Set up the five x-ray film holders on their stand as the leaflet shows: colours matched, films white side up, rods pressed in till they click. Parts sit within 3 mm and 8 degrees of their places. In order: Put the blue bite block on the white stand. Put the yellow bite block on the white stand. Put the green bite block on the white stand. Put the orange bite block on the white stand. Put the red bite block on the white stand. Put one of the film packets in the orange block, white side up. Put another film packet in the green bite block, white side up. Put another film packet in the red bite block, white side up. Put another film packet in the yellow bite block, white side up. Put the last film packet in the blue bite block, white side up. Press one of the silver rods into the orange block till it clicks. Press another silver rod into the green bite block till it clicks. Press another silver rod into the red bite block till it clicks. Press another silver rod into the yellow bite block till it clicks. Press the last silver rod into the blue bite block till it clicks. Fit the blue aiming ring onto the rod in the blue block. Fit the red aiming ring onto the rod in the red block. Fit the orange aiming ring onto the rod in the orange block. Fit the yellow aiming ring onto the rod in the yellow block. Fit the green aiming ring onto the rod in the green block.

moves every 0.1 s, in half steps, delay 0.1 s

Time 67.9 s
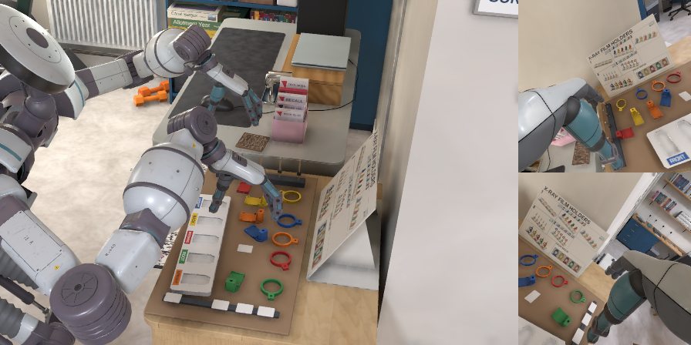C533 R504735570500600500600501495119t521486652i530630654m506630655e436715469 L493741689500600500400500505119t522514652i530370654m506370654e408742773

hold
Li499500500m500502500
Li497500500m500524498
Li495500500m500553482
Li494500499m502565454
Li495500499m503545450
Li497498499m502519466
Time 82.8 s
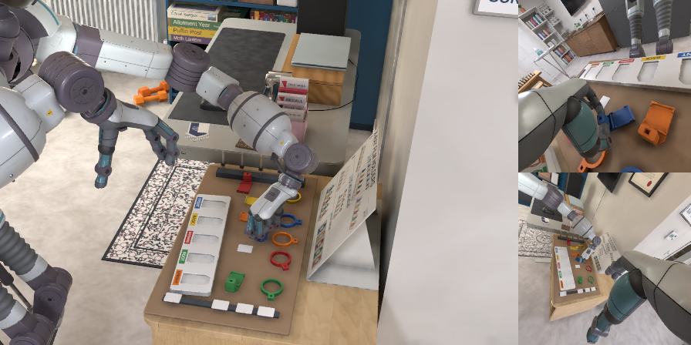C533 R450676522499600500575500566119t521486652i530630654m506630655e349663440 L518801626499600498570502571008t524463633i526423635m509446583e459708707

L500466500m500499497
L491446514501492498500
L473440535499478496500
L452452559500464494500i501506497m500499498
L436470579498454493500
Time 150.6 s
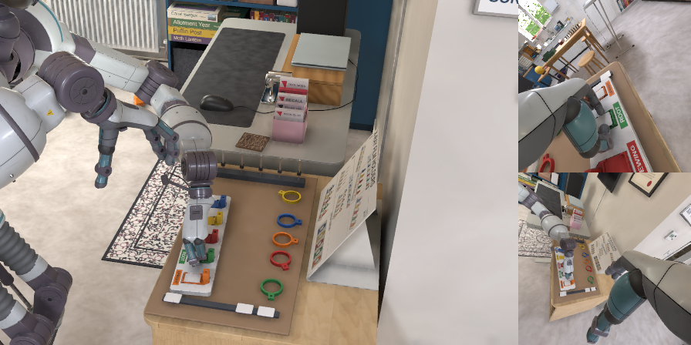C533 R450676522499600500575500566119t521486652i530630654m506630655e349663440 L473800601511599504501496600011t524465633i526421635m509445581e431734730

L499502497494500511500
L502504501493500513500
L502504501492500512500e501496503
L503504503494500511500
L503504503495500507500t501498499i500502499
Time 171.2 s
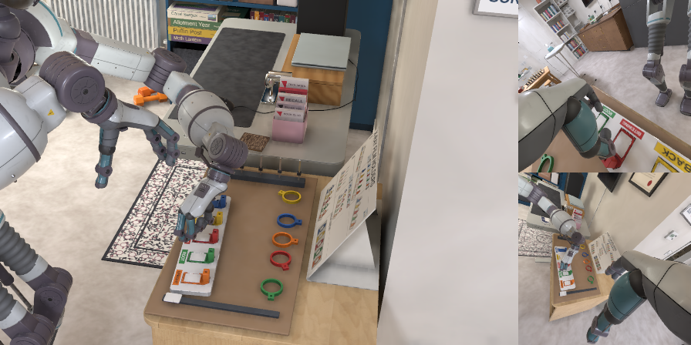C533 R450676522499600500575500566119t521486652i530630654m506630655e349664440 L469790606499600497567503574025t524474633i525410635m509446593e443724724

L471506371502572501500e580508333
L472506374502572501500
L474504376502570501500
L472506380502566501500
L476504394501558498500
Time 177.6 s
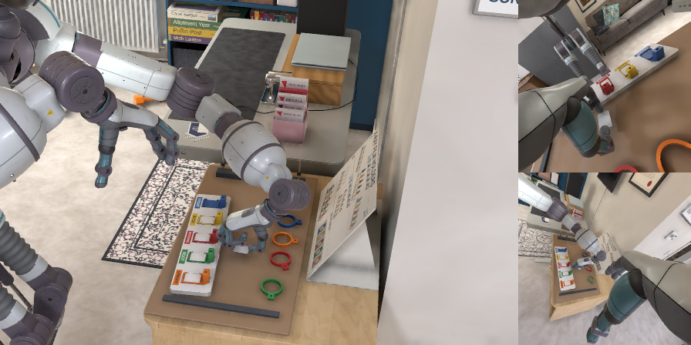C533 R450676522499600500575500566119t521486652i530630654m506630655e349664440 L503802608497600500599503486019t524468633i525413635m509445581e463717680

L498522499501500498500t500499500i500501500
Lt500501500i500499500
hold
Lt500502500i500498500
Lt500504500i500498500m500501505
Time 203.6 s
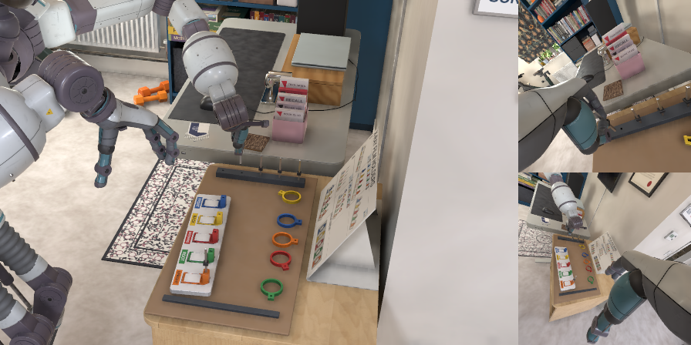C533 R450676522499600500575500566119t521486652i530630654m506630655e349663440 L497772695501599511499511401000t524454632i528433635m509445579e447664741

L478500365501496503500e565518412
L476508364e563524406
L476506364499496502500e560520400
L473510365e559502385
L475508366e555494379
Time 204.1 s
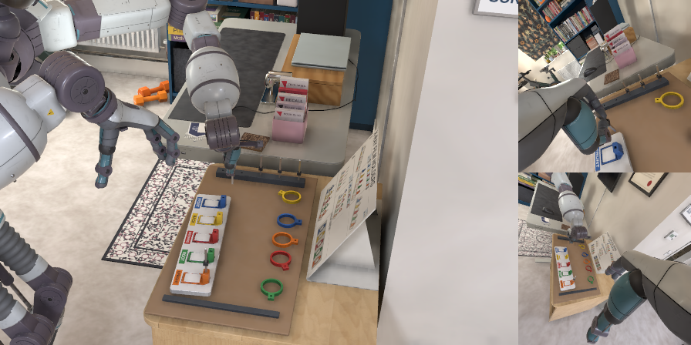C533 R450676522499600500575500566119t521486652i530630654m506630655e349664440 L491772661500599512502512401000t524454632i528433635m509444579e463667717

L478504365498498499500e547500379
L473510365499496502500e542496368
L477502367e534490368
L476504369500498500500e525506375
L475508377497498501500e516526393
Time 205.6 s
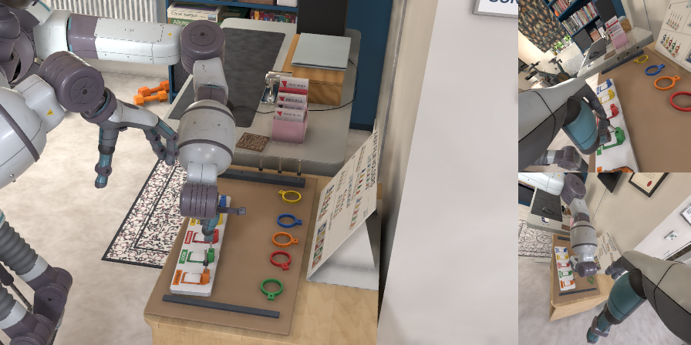C533 R450676522499600500575500566119t521486652i530630654m506630655e349663440 L480779601499599511506511401000t524454632i528433635m509444579e474674663

L500504500
L501508503
L501512503
L502512501
L500512500
L500510500
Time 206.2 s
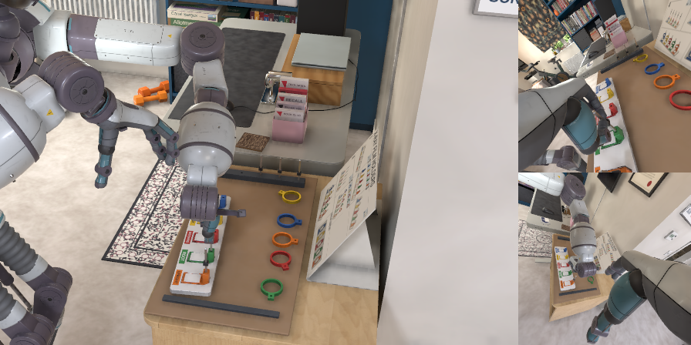C533 R450676522499600500575500566119t521486652i530630654m506630655e349663440 L481781601499599511506511401000t524454632i528433635m509444579e474676663

L498512499
L498512499
L500512500
L500512500
L499512502
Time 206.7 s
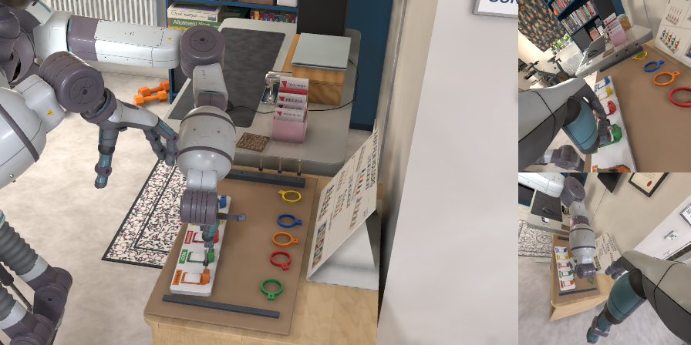C533 R450676522499600500575500566119t521486652i530630654m506630655e349663440 L481784601499599511506511401000t524454632i528433635m509444579e474678662

L499512502
L500514500
L500518500502498501500
L502520501
L501520503
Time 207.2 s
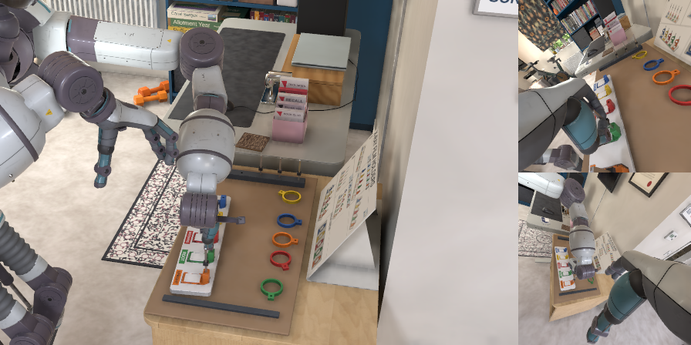C533 R450676522500600500575500566119t521486652i530630654m506630655e349663440 L480786601500599512506512401000t524454632i528433634m509444579e474680661

L502502501500500500500
hold
L502502501
hold
hold
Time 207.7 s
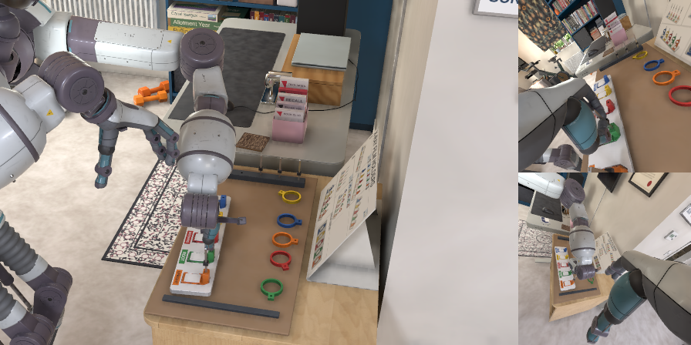C533 R450676522499600500575500566119t521486652i530630654m506630655e349663440 L481786601500599512506512401000t524453632i528433635m509444579e474679662

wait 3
L499502502t501496499i501504499
Lt500499500i500501500
Lt500501500i500499500
hold
Lt500501500i500499500
Lt500501500i500499500
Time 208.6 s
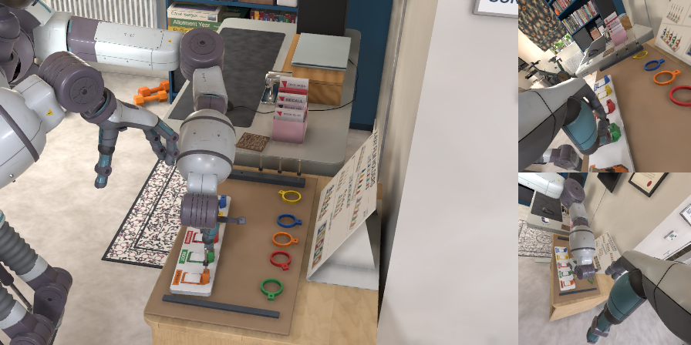C533 R450676522499600500575500566119t521486652i530630654m506630655e349663440 L480786601500599512506512401000t524455632i528432635m509444579e474679662

L500502500t500503500i499497500
Lt500508500i498490500m500501504
Lt500510502i499492500m500500507
Lt500509502m500500507
L500498500t501507502m500500507
L500480500t501506502m500501506
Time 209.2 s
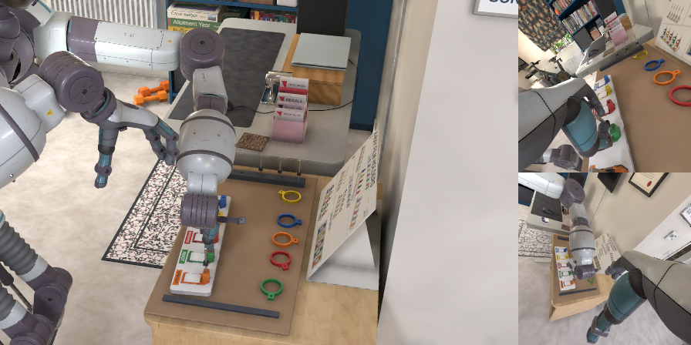C533 R450676522500600500575500566119t521486652i530630654m506630655e349663440 L480786601500599512506512401008t524463632i526423635m509445586e474679662

L502452501t500504502m500501505
L502418505500502500500t500498501
L503400516t500495500m500500502
L517416555t500494499
L529452593499502502500e494430578
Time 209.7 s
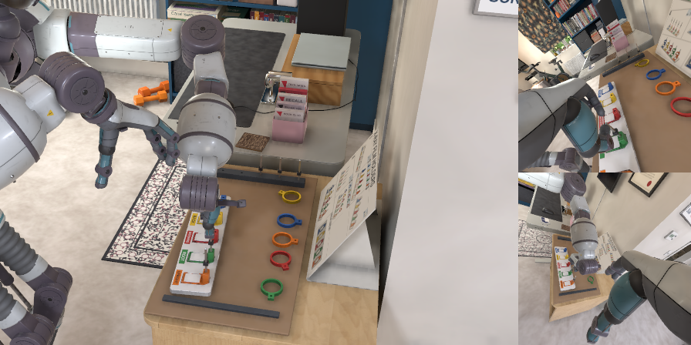C533 R450676521500600501575500566119t521486652i530630654m506630655e349663440 L481768603500599512505512401009t525464634i526423635m509446593e474667670

L539482620e489428585
L541492625502502501500e485446592
L538500626502502501500e481472597
L537498625e476476600
L537500625500502500500
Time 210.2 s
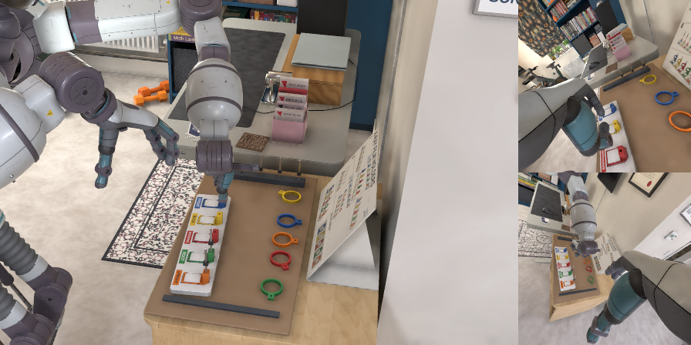C533 R450676522500600501575500566119t521486652i530630654m506630655e348663440 L491764634500599511503511401006t525461633i526423635m509446593e470654694

L537502625500504500500
L538500626
L538500626502502501500e460498596
L539498624503502499500
L539500624501504498500
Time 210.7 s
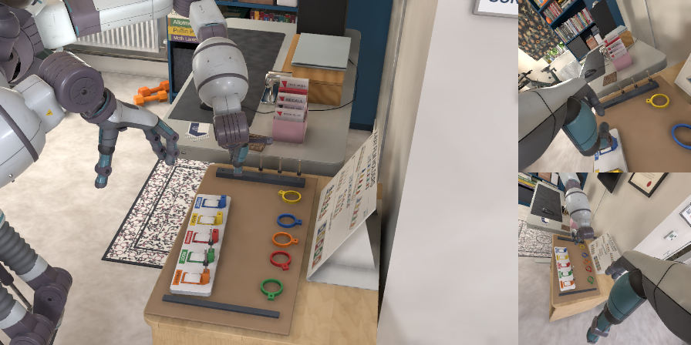C533 R450676522500600501575500566119t521486652i530630654m506630655e348663440 L500765666499599511501511401006t525461633i526423635m509446593e460653720

L539500624
L537502625501502498500
L536508621503502499500
L534522609e458534564
L525548574501502498500e473562546
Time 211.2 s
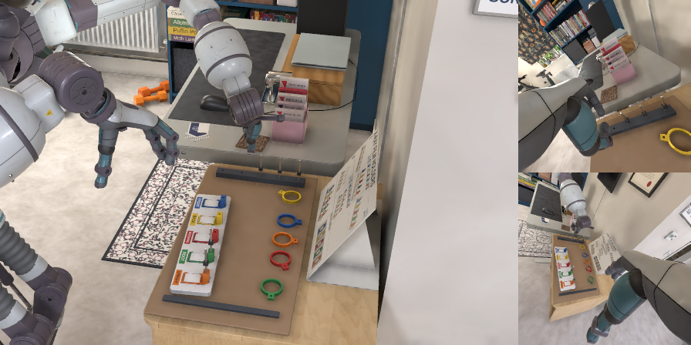C533 R450676522500600501575500566119t521486652i530630654m506630655e348663440 L510766697499599511499511401006t524461633i526423635m509446593e448654738

L512568538
L505562510
L503546499
L499524496
L501508498
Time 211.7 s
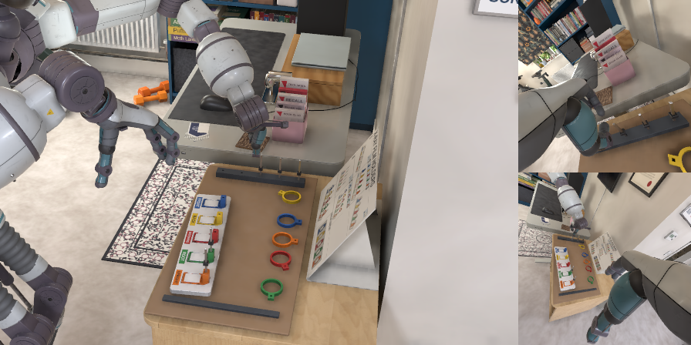C533 R450676522500600500575500566119t521486652i530630654m506630655e349663440 L512779705500599511498511401006t524461633i526423635m509446593e448664740

hold
hold
L507518498
L515534495e511532487
L515548495e508552490
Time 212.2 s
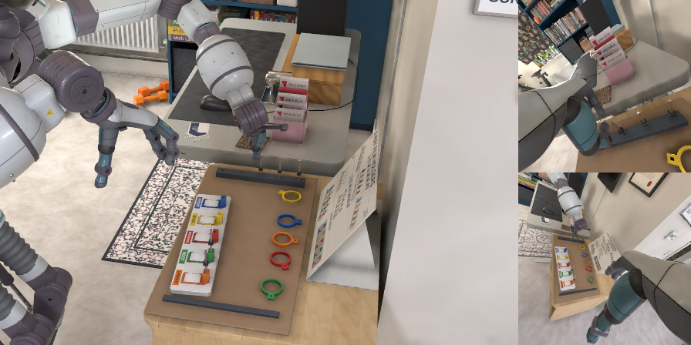C533 R450676522500600500575500566119t521486652i530630654m506630655e349663440 L513782705500599511498511401006t524461633i526423635m509446593e449667739

L511550498e505548491
L504544499
L503530499
L501514498
L500506500
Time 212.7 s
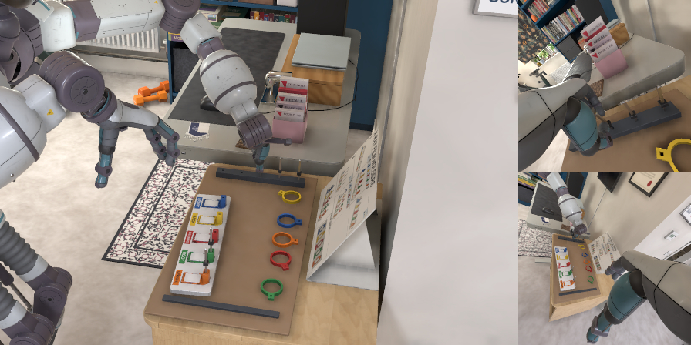C533 R450676522499600500575500566119t521486652i530630654m506630655e349663440 L515792704500599511498511401006t524461633i526423635m509446593e450675736

hold
Lt500501500i500501500
Lt500498500i501504500
Lt500497500
Lt499496500i500504500
Lt500496500i500504500
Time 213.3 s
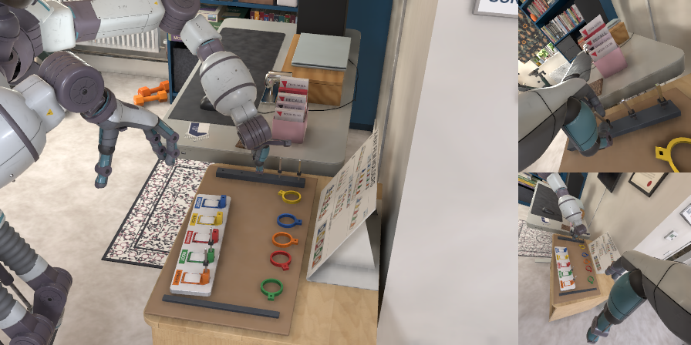C533 R450676522499600500575500566119t521486652i530630654m506630655e349663440 L515792704500599511498511401002t524459633i527426635m509446593e450675737

Lt500497500i500504500
Lt500497500i500504500
Lt500496500i501504500
Lt500496500i501504500
Lt500500499i500501500
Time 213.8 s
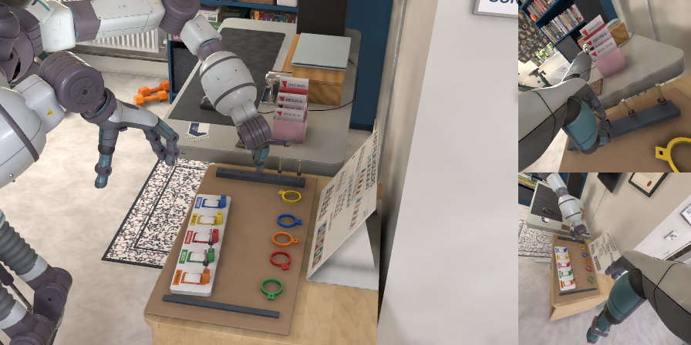C533 R450676522499600500575500566119t521486652i530630654m506630655e349663440 L515792704500599511498511401000t524454633i528432635m509446593e450675737

Lt500499498i500502498m500500498
Lt501496497i501504497m500501496
hold
Lt501495498m500500496
Lm500500496
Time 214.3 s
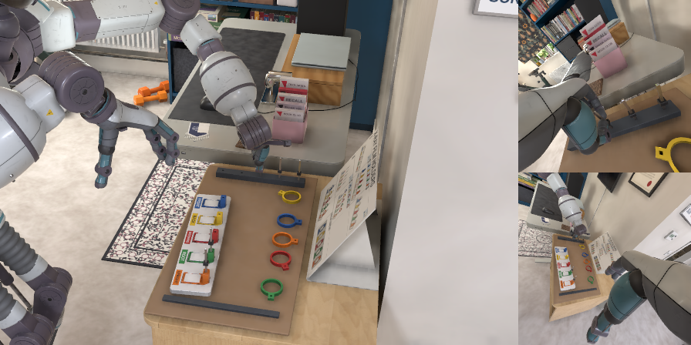C533 R450676522499600500575500566119t521486652i530630654m506630655e349663440 L515792704500599511498511401000t524454632i528433634m509446589e450675737

Lm500500496
Li500504499m500500496
L500496500i500504498m500500496
L500476500
L499450497m500500497
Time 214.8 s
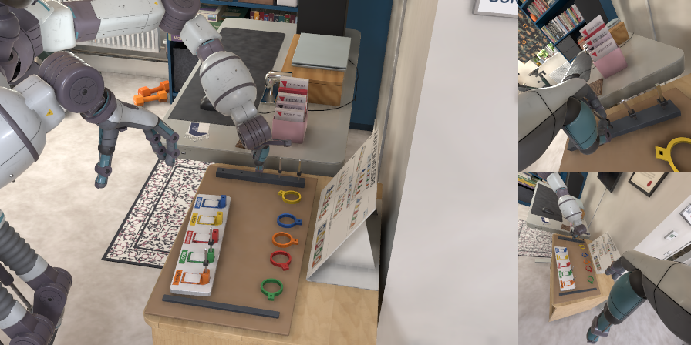C533 R450676522499600500575500566119t521486652i530630654m506630655e349663440 L515792704500599511498511401000t524453632i528433635m509446582e450674737

L491422482
L484410461m500499498
L470426428502498501500
L461456399501496503500m500498498e532482458
L454486382501496503500
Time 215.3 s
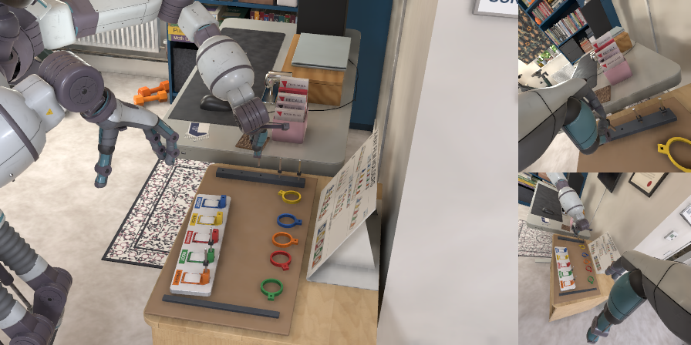C533 R450676522500600500575500566119t521486652i530630654m506630655e349663440 L511773694501599512499512401000t524453632i528433635m509445579e451666736

L454500378499496502500
L451508379499496502500
L451508379499496502500
L451508379499496502500e549498403
L452508377499496502500e548486394
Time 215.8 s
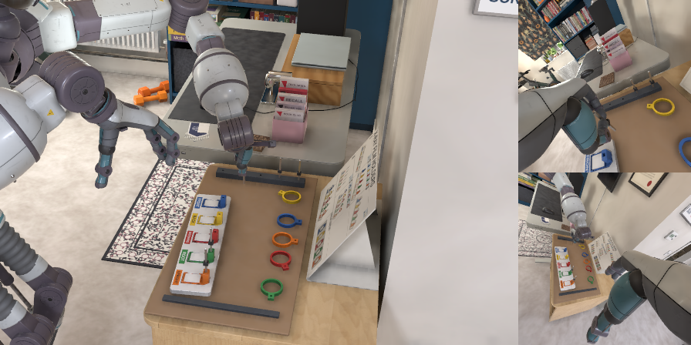C533 R450676522499600500575500566119t521486652i530630654m506630655e349664440 L499773663500599512502512401000t524453632i528433635m509444578e462669717

L454506378499496502500e544486393
L451510381499496502500e539490389
L456508391499496502500e531496399
L462504402499496502500e522508412
L466510420e515522433
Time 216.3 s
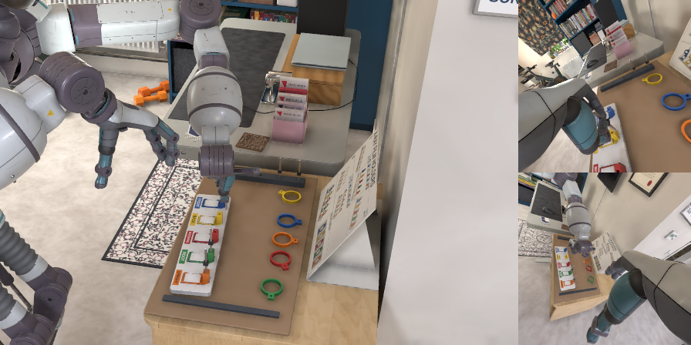C533 R450676521499600500575500566119t521486652i530630654m506630655e349664440 L487775634500599512506512401000t524453632i528433635m509444578e471668691

L476512436e511504438
L484516461e508490448
L493514478e504486463
L496512492e502494484
L500508500
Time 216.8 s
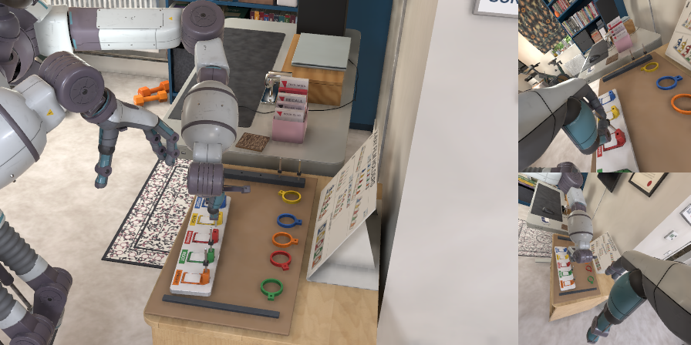C533 R450676521499600500575500566119t521486652i530630654m506630655e349663440 L482778622499599512506512401000t524453632i528433635m509444578e473667679

hold
L500500500
hold
L501500498500498500500
L500500500
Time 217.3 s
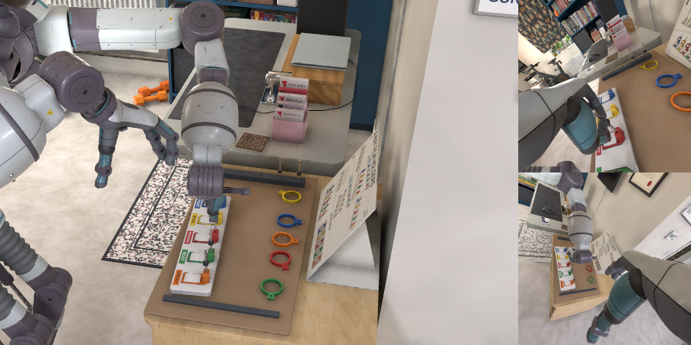C533 R450676522499600500575500566119t521486652i530630654m506630655e349663440 L482779622499599512506512401000t524453632i528433635m509444578e473667679

hold
hold
hold
L500502500
L500506500500502500500
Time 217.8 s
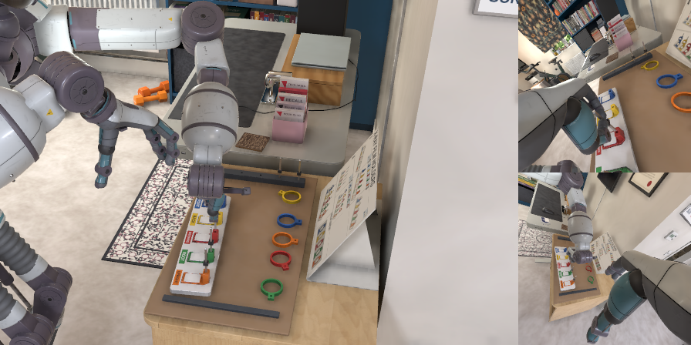C533 R450676522499600500575500566119t521486652i530630654m506630655e349663440 L482779622499599512507512401000t524453632i528433635m509444578e473668680

L499510502
L499512502
L500512500
L500512500
L500512500
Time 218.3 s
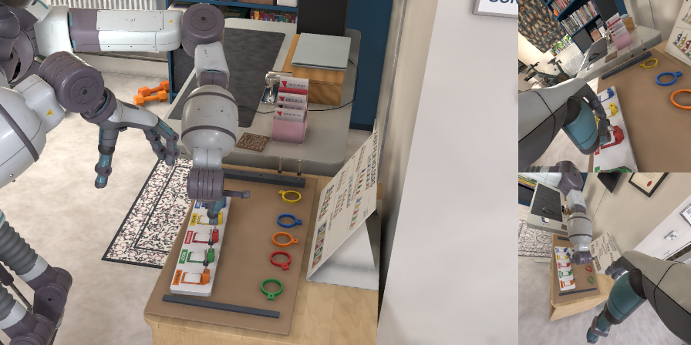C533 R450676522499600500575500566119t521486652i530630654m506630655e349663440 L482782622499599512506512401000t524453632i528433635m509444578e473669679

L500512500
L500512500
L500512500
L500512500
L500512500
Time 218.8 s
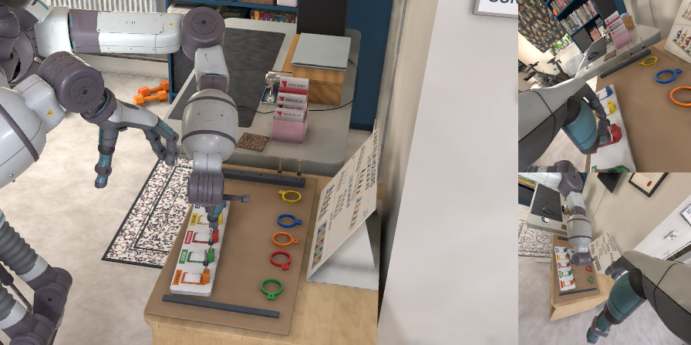C533 R450676522499600500575500566119t521486652i530630654m506630655e349663440 L482785622499599512506512401000t524453632i528433634m509444578e473671678

L500514500
L500516500
L500518500
L499518502
L499518502500500500500
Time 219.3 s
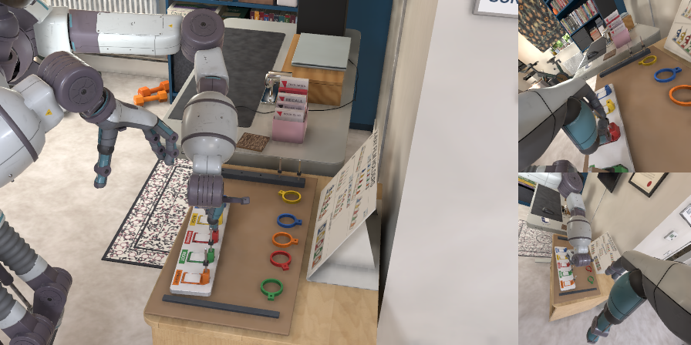C533 R450676522500600500575500566119t521486652i530630654m506630655e348663440 L482786622499599512506512401000t524453631i528432633m509444578e473672678

L502500501
L500500500
hold
hold
hold
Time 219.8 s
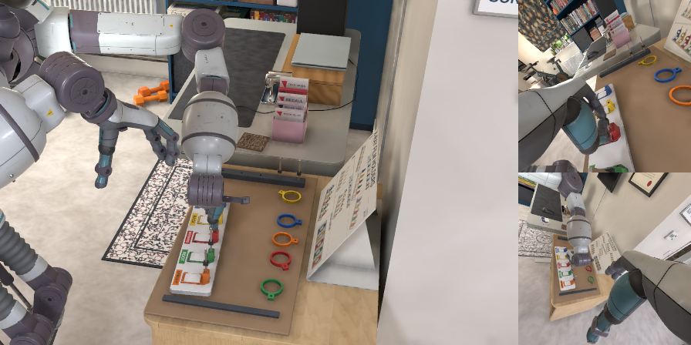C533 R450676522499600500575500566119t521486652i530630654m506630655e349663440 L482786622499599512506512401000t524453632i528433634m509444578e473672678

hold
L499502502
Li501504499
Lt500499500i500501500
Lt500501500i500499500
hold
Lt500501500i500499500
Lt500501500i500499500
Lt500504500i499496500
